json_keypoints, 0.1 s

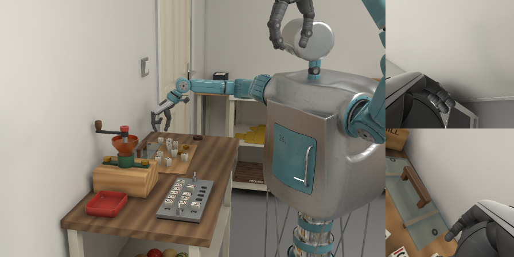R 329 -651 939, 0 1 -100, 97 -26 0, 16, tips 15 25 124, 15 69 125, 6 44 74. L 451 300 1406, 0 0 -100, -100 0 0, 45, tips 15 -17 124, 21 -77 125, 4 -77 125. Base. Camera 985 899 1471, -45 -84 -30, -89 47 1
{"right": {"points": [329.4, -652.2, 1059.5, 311.8, -646.7, 939.5, 347.0, -656.2, 939.4], "thumb": [15.4, 25.0, 124.2], "index": [15.3, 69.1, 125.5], "middle": [6.3, 43.7, 73.8]}, "left": {"points": [450.8, 300.1, 1526.4, 418.6, 300.1, 1406.3, 483.2, 300.1, 1406.4], "thumb": [15.2, -17.2, 124.1], "index": [21.0, -76.6, 125.4], "middle": [4.2, -77.0, 125.1]}, "base": [0.0, 0.0, 0.000]}

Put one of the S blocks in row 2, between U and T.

{"right": {"points": [325.3, -668.4, 1046.5, 308.8, -661.3, 926.4, 342.0, -676.8, 926.5], "thumb": [15.5, 24.7, 124.2], "index": [15.3, 68.8, 125.4], "middle": [6.2, 43.6, 73.2]}, "left": {"points": [451.1, 300.3, 1526.0, 418.8, 300.2, 1406.0, 483.5, 300.3, 1406.0], "thumb": [15.4, -17.1, 124.1], "index": [21.0, -76.4, 125.2], "middle": [4.2, -77.4, 124.9]}, "base": [0.1, 0.2, 0.000]}
